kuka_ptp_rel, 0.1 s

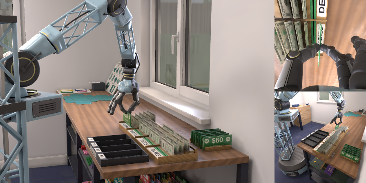R joints 21 53 34 92 -33 48 -118, 776 29 117, -4 4 -100, -80 60 6, 0, tips 0 -12 175, 30 94 176, 0 8 178, -30 95 177. Torso joints 517. Base. Camera -819 -1223 539, 79 59 -15, 60 -80 0

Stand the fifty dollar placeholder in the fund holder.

PTP_REL {A1 0.38, A2 0.48, A3 0.21, A4 -0.61, A5 -0.09, A6 -0.13, A7 -0.97}
